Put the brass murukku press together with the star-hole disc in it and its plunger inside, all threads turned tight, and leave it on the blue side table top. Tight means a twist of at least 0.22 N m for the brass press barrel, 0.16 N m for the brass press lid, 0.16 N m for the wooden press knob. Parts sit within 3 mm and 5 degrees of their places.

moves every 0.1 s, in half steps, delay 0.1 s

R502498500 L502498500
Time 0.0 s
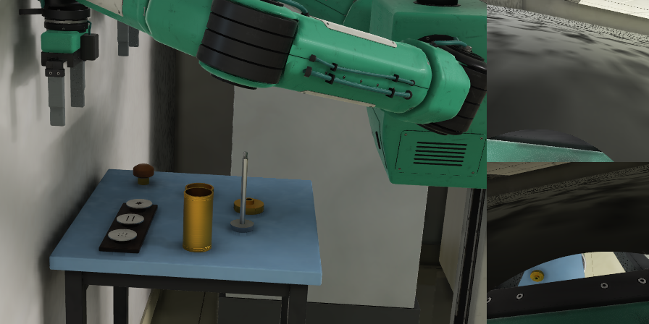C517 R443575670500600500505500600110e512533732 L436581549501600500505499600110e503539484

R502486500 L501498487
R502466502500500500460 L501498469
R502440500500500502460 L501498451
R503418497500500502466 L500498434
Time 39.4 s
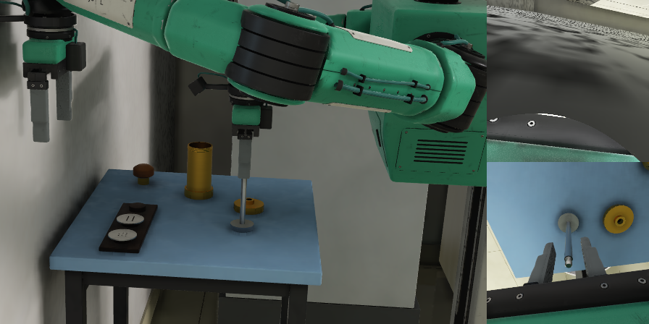C517 R504616595500600500504500600025e486568685 L435581527501600501505499600110e511541474

hold
hold
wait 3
R501480504
R498460511
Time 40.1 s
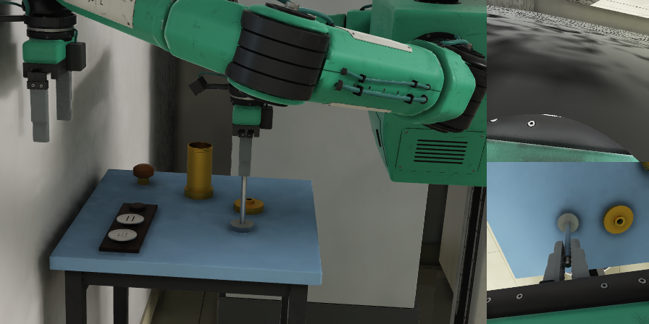C517 R504616595500600500503500600009e486568685 L435581527501600501505499600110e511541474

R490440527
R481428543
R474428557
R471434564
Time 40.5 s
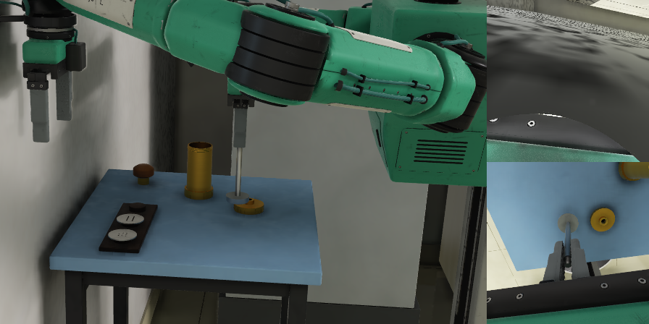C517 R501602602500600500503500600009e487562691 L435581527501600501505499600110e511541474

R470440568e526442572
R468442570500500500500e531442577
R467444573e532468571
R465450575e533480566
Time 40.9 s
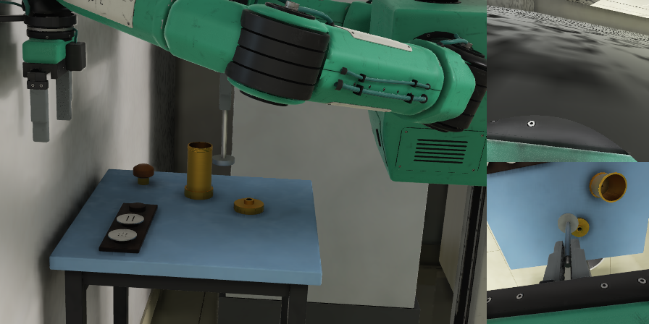C517 R494589617500600500503500600009e492551706 L435581527501600501505499600110e511541474

R463456576500500500500e542460569
R465464575e543466566
R472482568e534494554
R477502554e526510541 L502498502
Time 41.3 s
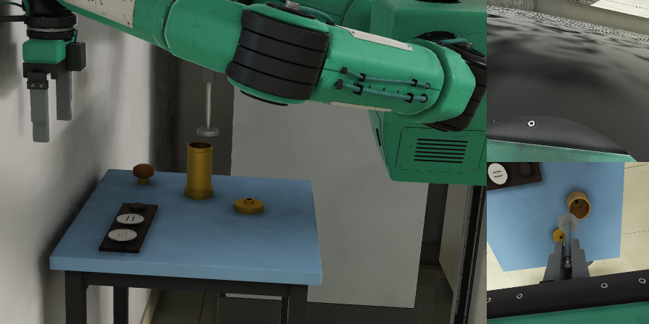C517 R485581633500600499503501600009e501544721 L435581527501600501505499600110e511541474

R487514532
R496516511
R502510502
hold
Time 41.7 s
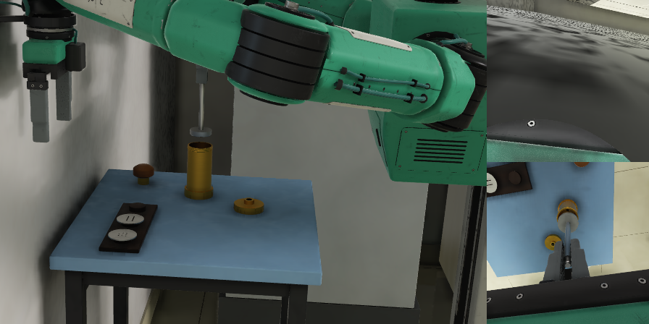C517 R483584639500600500503500600009e504546727 L435581527501600501505499600110e511541474

hold
hold
R502500500
R502504500
R502508500
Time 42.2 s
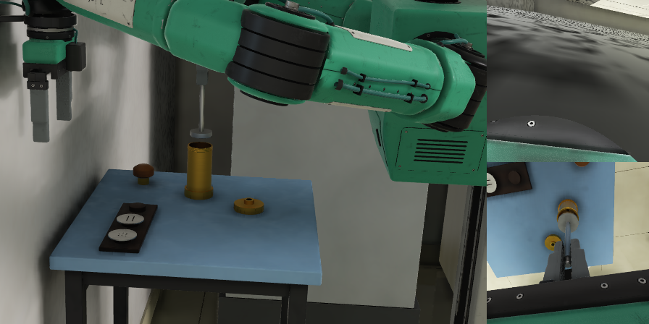C517 R483585639500600500503500600009e504547727 L435581527501600501505499600110e511541474

R502508502
R502508502
R502510502
R504510501
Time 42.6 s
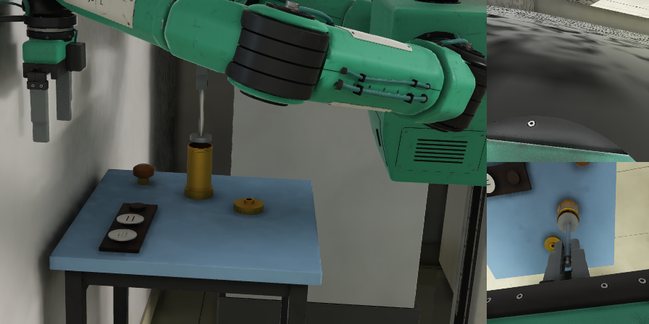C517 R483587639500600500503500600009e504548727 L435581527501600501505499600110e511541474

R504508501
R502508502
R502508502
R502504502
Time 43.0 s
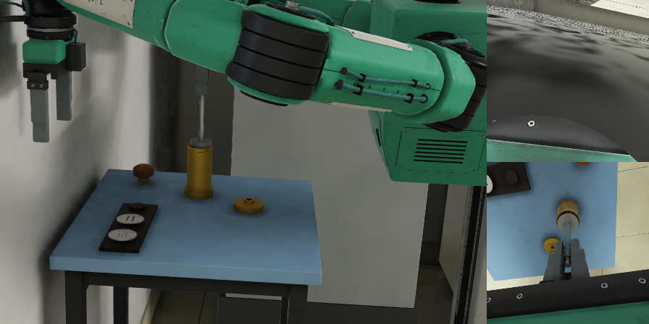C517 R483590639500600500503500600009e504549728 L435581527501600501505499600110e511541474

hold
hold
R502516502
R502536502
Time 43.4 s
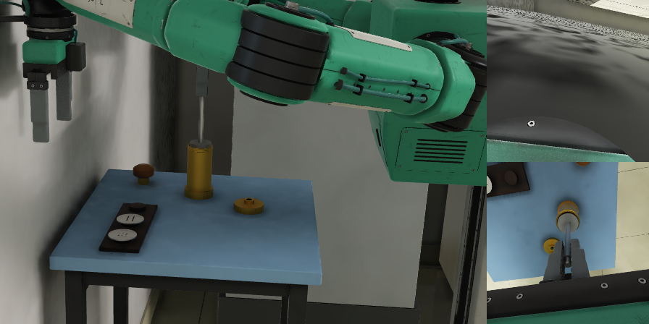C517 R483591639500600500503500600009e504550728 L435581527501600501505499600110e511541474

R502550502
R502556502
R502558500
R504554499
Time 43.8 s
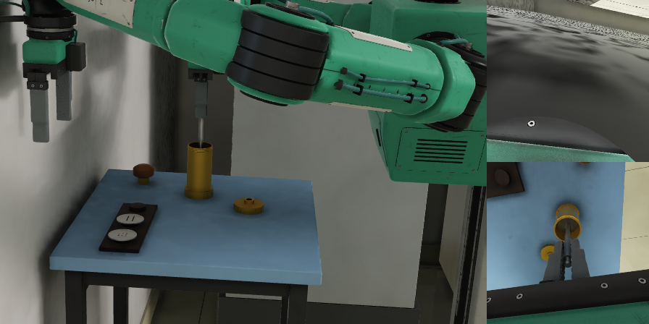C517 R483603639500600500503500600009e504556729 L435581527501600501505499600110e511541474

R504544501
R502536502
R502524502e498510500
R502514500500500500519e498502500
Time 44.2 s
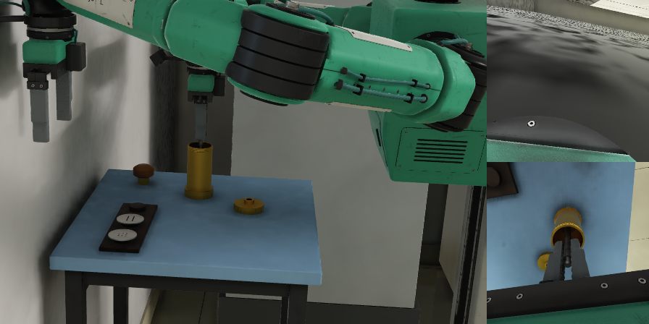C517 R483613639500600500503500600009e504562729 L435581527501600501505499600110e511541474

R502504500
hold
hold
hold
hold
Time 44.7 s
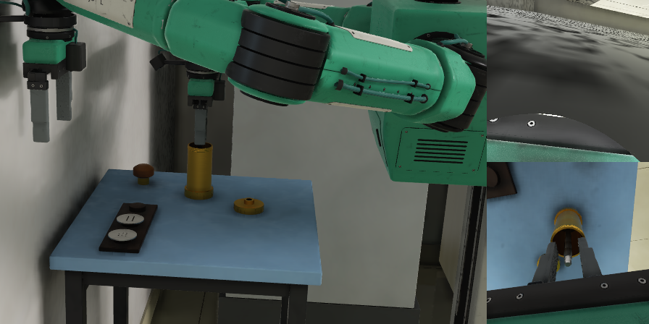C517 R483614638500600500503500600028e504562729 L435581527501600501505499600110e511541474

R502478502
R504454501500500500540
R508442498500500500540
R513448493500500500537
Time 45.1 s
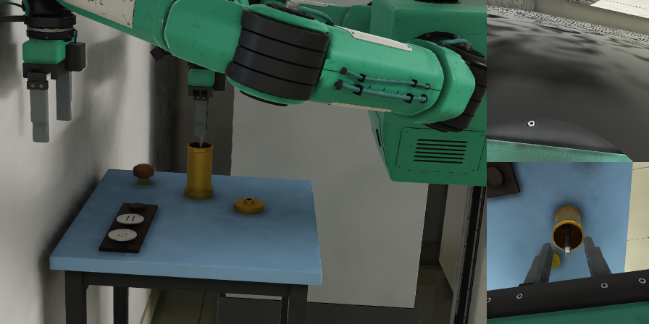C517 R483608638500600500503500600054e504560729 L435581527501600501505499600110e511541474

R534478478
R557514463
R568542454
R569556452
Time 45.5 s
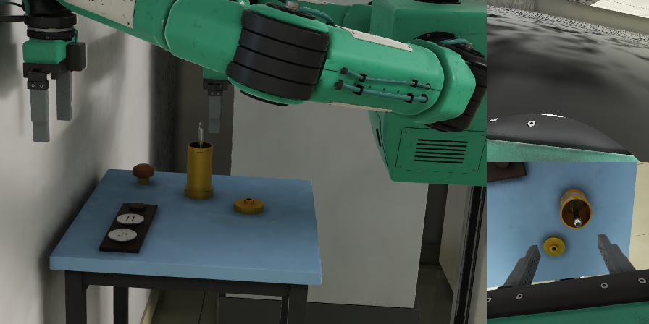C517 R492606632500600500503500600080e502557725 L435581527501600500505499600110e511541474

R566564457e474532459 Le497502503
R559568462e478536458
R547570471e482542467
R534564478
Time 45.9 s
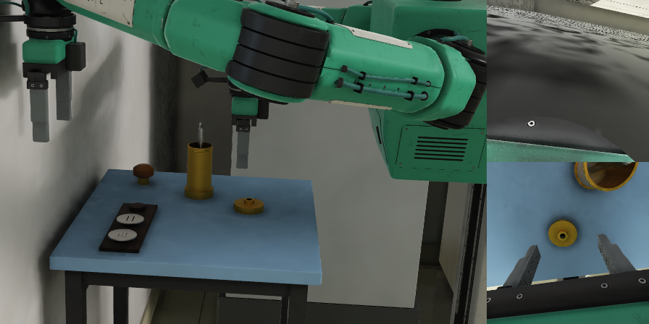C517 R505621623500600500503500600080e496564716 L435581527501600501505499600110e511540474

R520548489
R508528498
R504514501
R502504502500498500500
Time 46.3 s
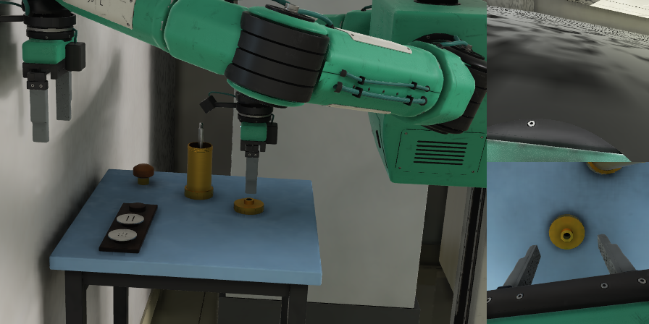C517 R508630621500600500503500600080e494571712 L435581527501600501505499600110e511541474

hold
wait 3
R500498502
hold
hold
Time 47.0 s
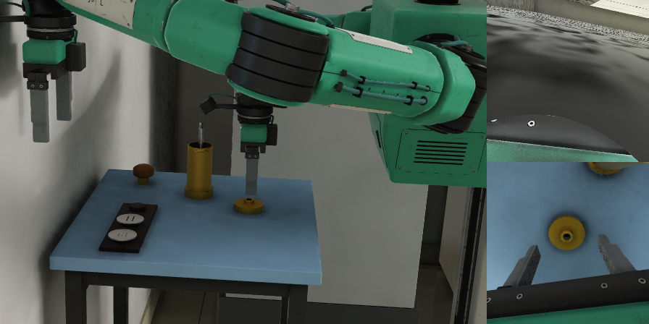C517 R508631621500600500502500600080e494571712 L435581527501600501505499600110e511541474

hold
R500514500
R498532500
R498542500
R500540500
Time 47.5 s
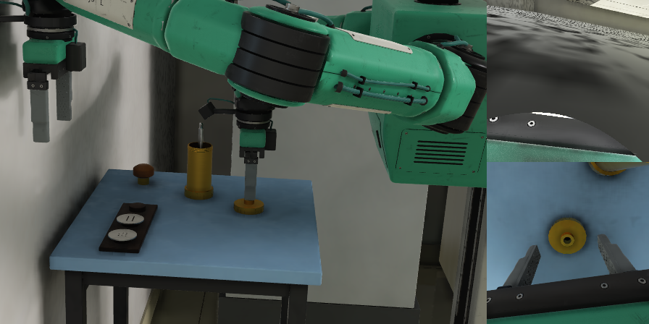C517 R508634621500600500502500600080e495574712 L435581527501600501505499600110e511541474

R502530502
R502518502
R502508502
hold
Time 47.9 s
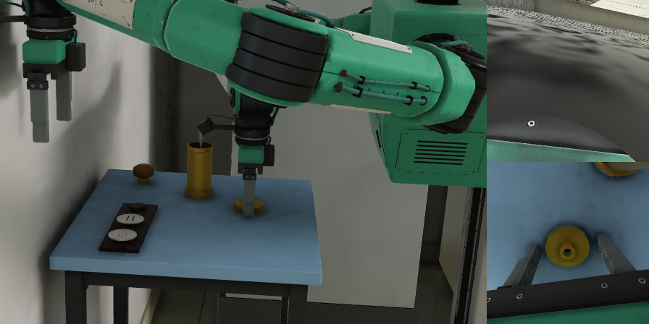C517 R508641621500600500502500600080e495578712 L435581527501600501505499600110e511541474

hold
R502498502498500500460
R502498502498500500460
R502498502500500500460
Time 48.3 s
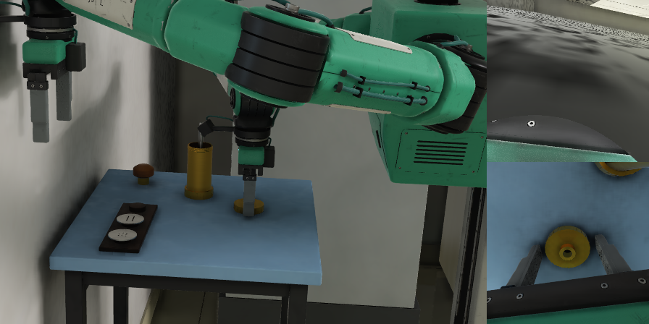C517 R508642621500600500502500600063e495578712 L435581527501600501505499600110e511541474

R500498502500500500460
R500498500500500500490
R502498502500500500490
R502498502500500500490
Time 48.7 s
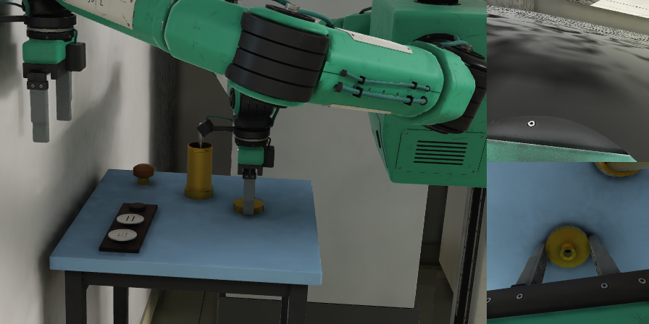C517 R507642621500600500502500600057e495578712 L435581527501600501505499600110e511541474

hold
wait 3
R502476502
R502450502500498500500
R498428502500488500500
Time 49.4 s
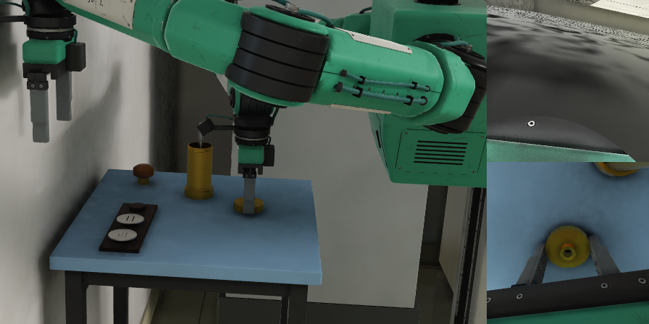C517 R508640621500600500502500600057e495577712 L435581527501600501505499600110e511541474

R493414506500478500500
R488410513500466500500
R482412518500458500500
R471414525500454500500
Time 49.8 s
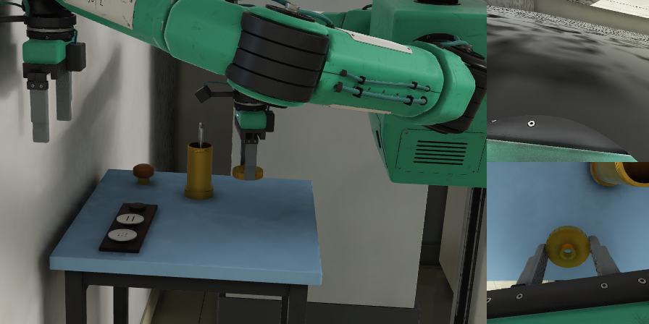C517 R506622622500600500486500599057e495566714 L435581527501600501505499600110e511541474

R463418529500454500500
R456426534500454502500e520462535
R451434537500454502500e521464530
R444444543500454500500
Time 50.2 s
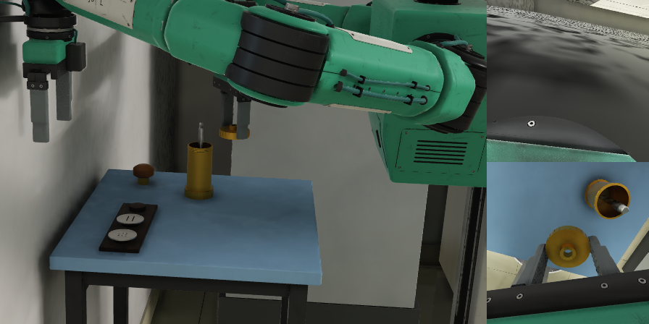C517 R498604628500600499452501588057e499556720 L435581527501600501505499600110e511541474

R442458546500454500500
R451486539500454502500
R463512529500456502500
R479522517500462502500
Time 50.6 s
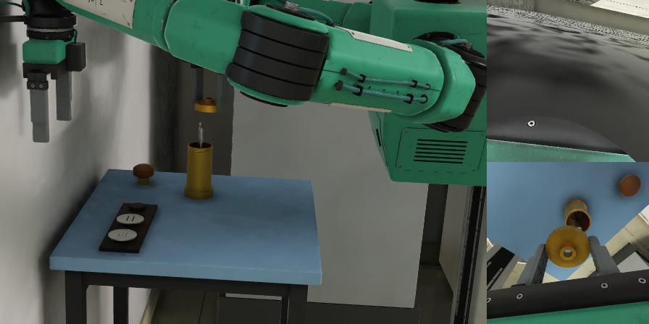C517 R486596637500600499425501566057e503554727 L435581527501600501505499600110e511541474

R495520507500470502500
R502512502500484500500
R504502499500496500500
hold
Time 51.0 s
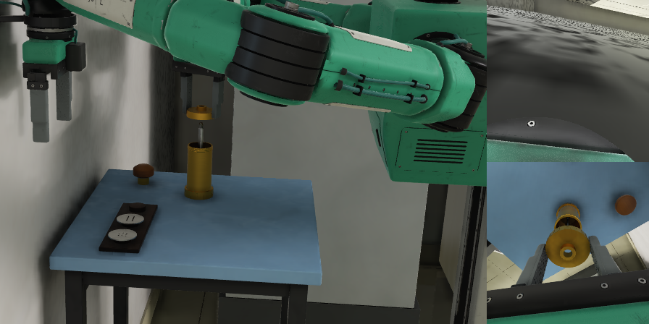C517 R483600639500600500412500548057e504558728 L435581527501600501505499600110e511541474

hold
hold
R502502502
R502506500
R504508499
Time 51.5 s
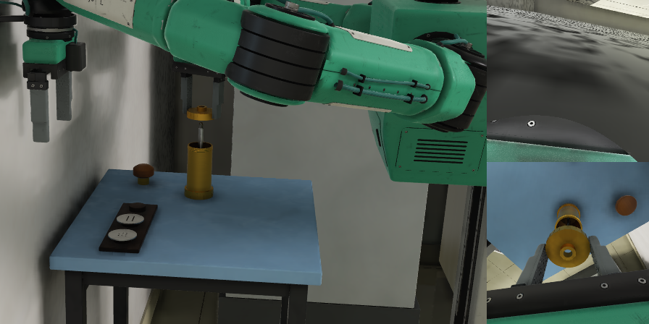C517 R483601639500600500412500548057e504558728 L435581527501600501505499600110e511541474

R504510499
R502510502
R502508502
R502508502
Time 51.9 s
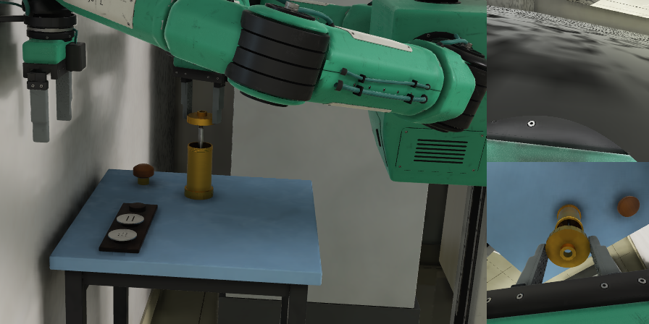C517 R483603638500600500412500548057e504559728 L435581527501600501505499600110e511541474

R502510502
R502510502
R502508502
R502508502
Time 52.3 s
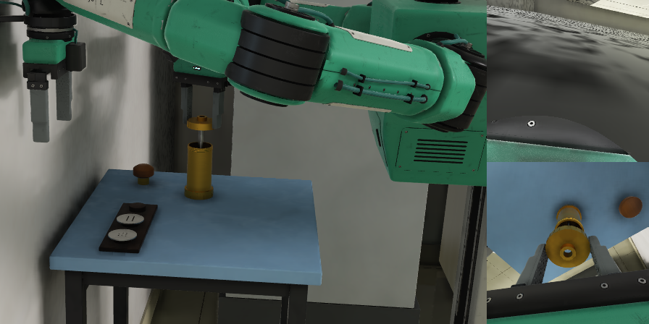C517 R483606638500600500412500548057e504560728 L435581527501600501505499600110e511541474

R502510500
R502510500
R502508502
R500508502
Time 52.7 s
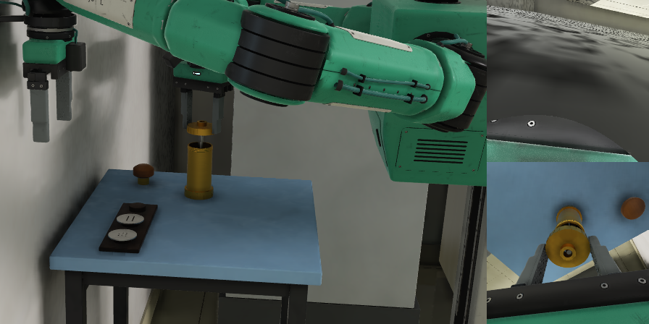C517 R483608638500600500412500548057e504562728 L435581527501600501505499600110e511541474

R502498502
hold
hold
hold
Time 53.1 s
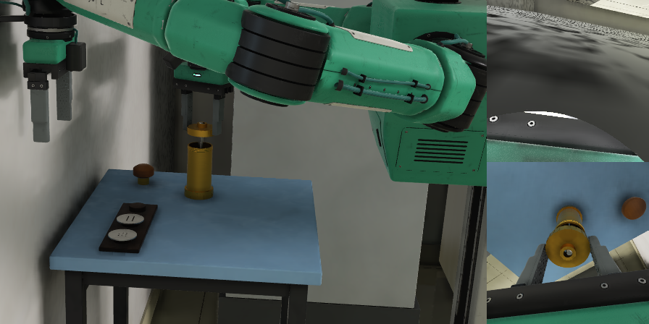C517 R483609638500600500412500548057e504562729 L435581527501600501505499600110e511541474

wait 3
R500496500
hold
R502498500
R502504500
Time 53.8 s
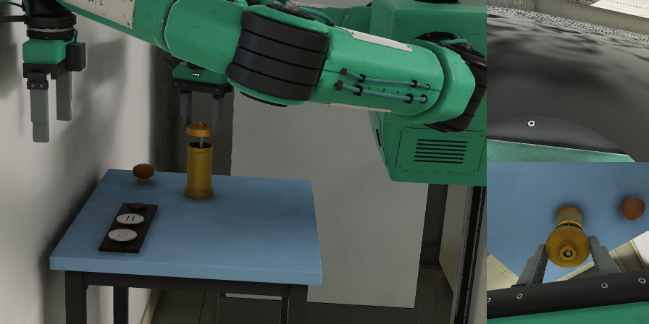C517 R483609638500600500412500548057e504562728 L435581527501600501505499600110e511541474

R502508502
R502498502
hold
hold
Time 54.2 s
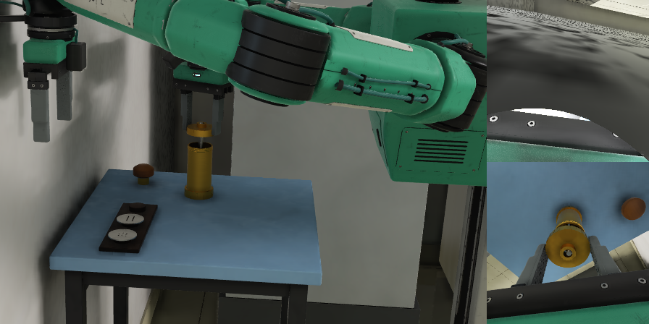C517 R483609638500600500412500548057e504562728 L435581527501600501505499600110e511541474

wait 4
R502496502
hold
R502500502
R502506502
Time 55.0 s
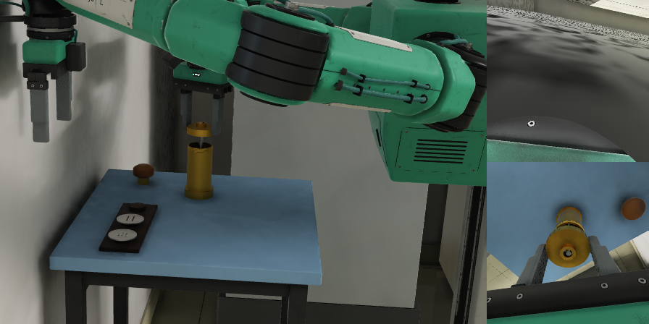C517 R483609638500600500412500548057e504562728 L435581527501600501505499600110e511541474

R502510502
R502498502
hold
hold
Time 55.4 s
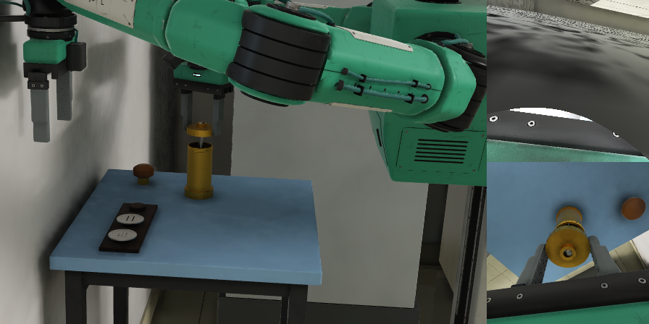C517 R483609638500600500412500548057e504562728 L435581527501600501505499600110e511541474

hold
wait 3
R502496500
R502498500
R502504502
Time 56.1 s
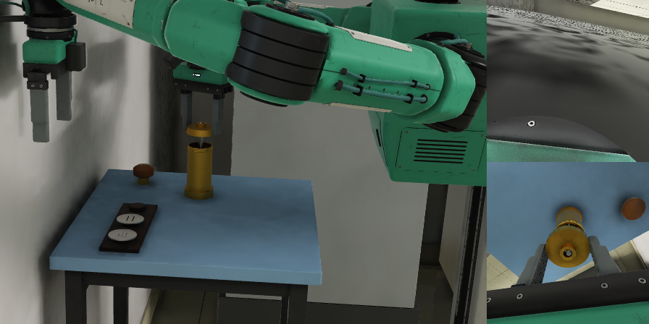C517 R483609638500600500412500548057e504562728 L435581527501600501505499600110e511541474

R502508502
R502498502
hold
hold
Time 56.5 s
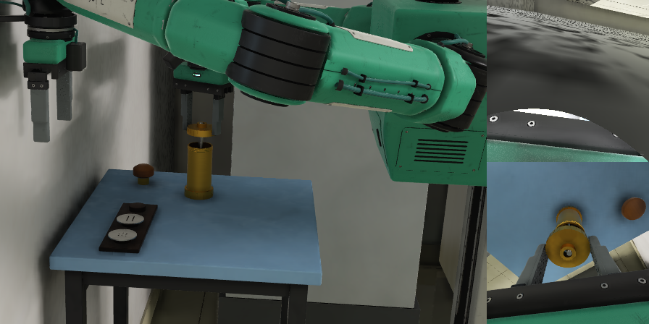C517 R483609638500600500412500548057e504562728 L435581527501600501505499600110e511541474

hold
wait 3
R502496502
hold
R502502500
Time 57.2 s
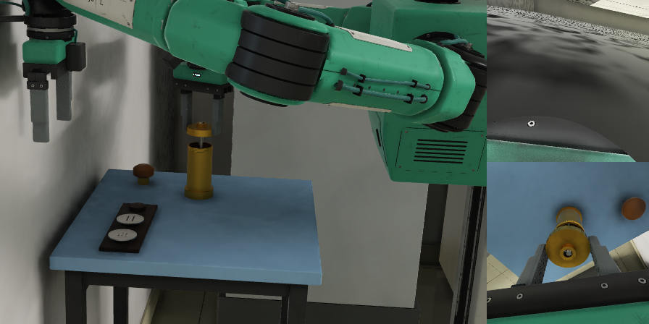C517 R483609638500600500412500548057e504562728 L435581527501600501505499600110e511541474

R502508500
R502498502
hold
hold
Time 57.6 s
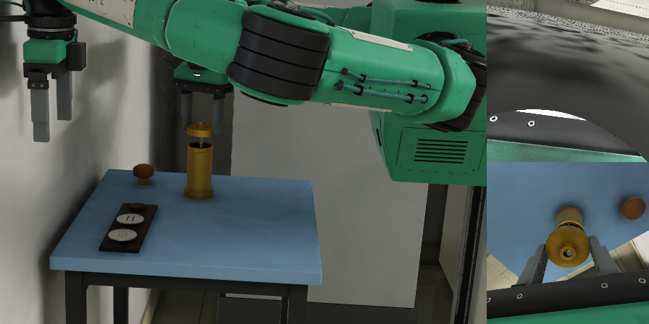C517 R483609638500600500412500548057e504562728 L435581527501600501505499600110e511541474

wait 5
R502496502
R502498502
R502504500
R502508500
R502498502
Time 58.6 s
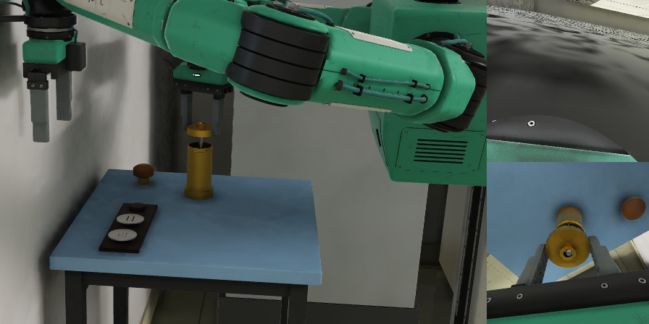C517 R483609638500600500412500548057e504563728 L435581527501600501505499600110e511541474

hold
hold
hold
hold
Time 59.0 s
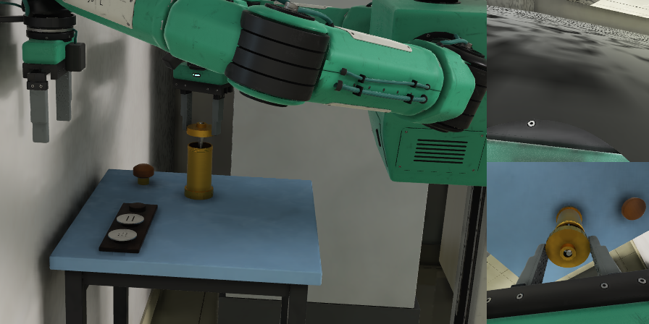C517 R483609638500600500412500548057e504563728 L435581527501600501505499600110e511541474

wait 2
R502496502
hold
R502502500
R502508500
R502498502
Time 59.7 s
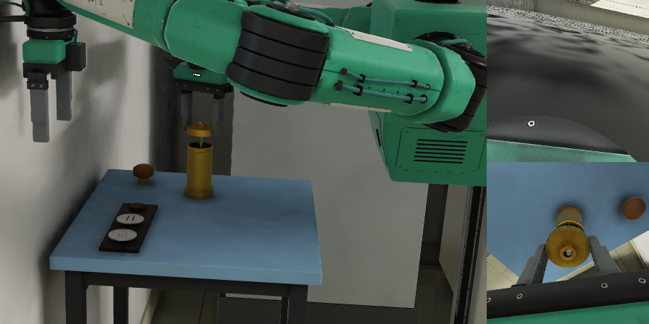C517 R483609638500600500412500548057e504563728 L435581527501600501505499600110e511541474

hold
hold
hold
hold
